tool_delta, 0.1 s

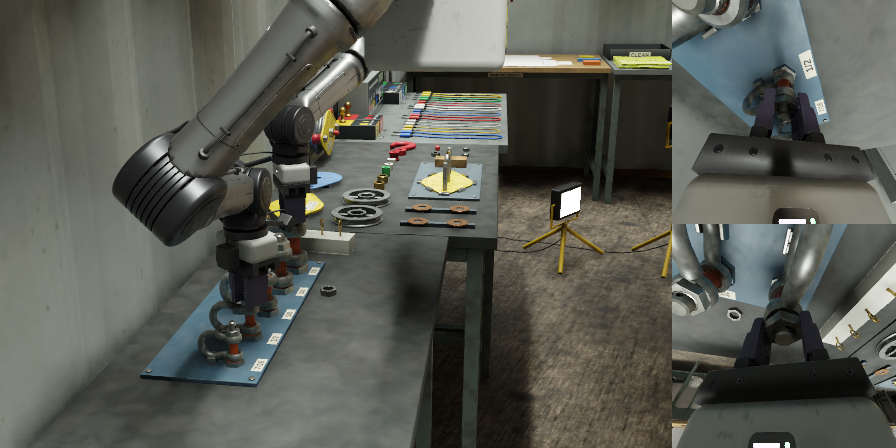R -92 473 1546, 0 100 -1, -27 1 96, 38. L -148 515 1244, 0 100 0, 70 0 -71, 23. Base. Camera 597, -1 31 95, 100 2 0

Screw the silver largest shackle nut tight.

R500500501499500560463 L501500500500500559477 B500500500
